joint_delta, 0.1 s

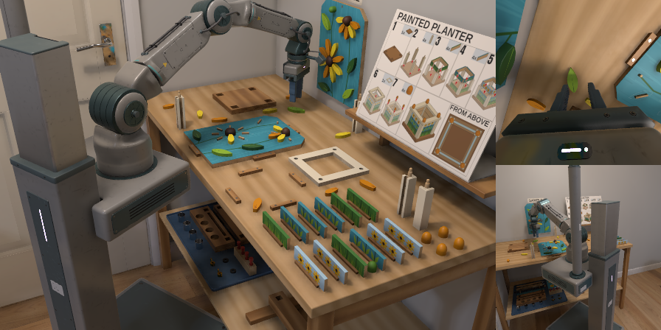R joints 3 60 -17 54 16 69 66, 730 -120 63, -1 1 -100, -99 -11 1, 37. Torso joints 470. Base. Camera -777 -992 739, 72 51 -48, 58 -82 -1

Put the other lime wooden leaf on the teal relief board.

R501532502463499494500500 B500500500
